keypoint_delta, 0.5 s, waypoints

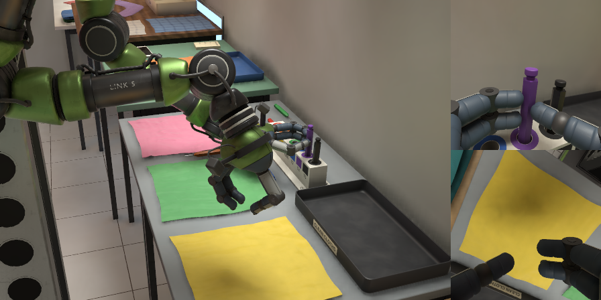R 34 490 732, 0 100 0, -79 0 61, 21, tips 0 -20 129, 12 19 130, -12 19 130. L 198 530 1077, 99 1 -14, -14 0 -99, 7, tips 0 13 129, 12 -11 130, -12 -11 130. Base. Camera 634, 0 46 89, 100 0 0

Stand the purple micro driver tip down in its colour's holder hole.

R500500500504499498497499503t500501500i500500500m500500500 L500509501502502505500502491t500497498i500505497m500505497 B500500500
